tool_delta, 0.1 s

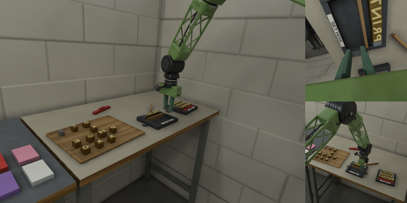R 107 340 932, 0 100 0, -74 0 68, 24. Base. Camera 395, 2 30 95, 100 -8 0

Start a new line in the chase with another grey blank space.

R500500506500500500489 B500500500
